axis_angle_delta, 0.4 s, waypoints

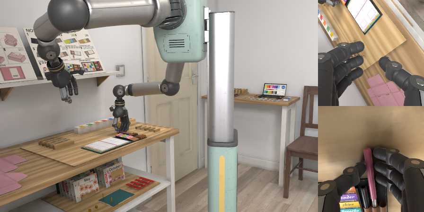R 491 -395 828, 3 -1 -100, -47 -88 0, 12, tips 0 -17 145, 23 13 147, 0 13 147, -23 14 146. L 490 153 1120, 7 -61 -79, -23 76 -60, 22, tips 0 21 145, 23 -19 146, 0 -19 146, -23 -19 147. Base. Camera -152 1266 1300, 23 -95 -19, -97 -23 -3

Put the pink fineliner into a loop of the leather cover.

right position: 0.0 0.0 0.0; gripper: 1.8; thumb: 0.0 -0.2 0.0; index: 0.0 0.5 0.0; middle: 0.0 0.4 0.0; ring: 0.0 0.3 0.0
left position: 0.0 0.0 0.0; gripper: 2.3; thumb: 0.0 -0.1 0.0; index: 0.0 0.0 0.0; middle: 0.0 -0.1 0.0; ring: 0.0 0.0 0.0
base: 0.0 0.0 0.0
